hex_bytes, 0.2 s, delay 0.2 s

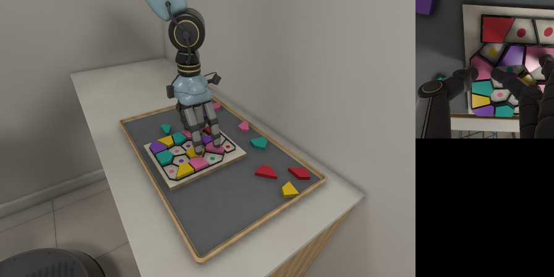R -44 388 547, 0 100 0, 54 0 -84, 20, tips 0 -23 176, 30 96 176, 0 21 178, -30 96 175. Camera 444, 1 62 79, 100 -2 0

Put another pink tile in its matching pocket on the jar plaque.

85578178A8017FD6D3BFB8007FB8078008267DF80080D8058008727A6
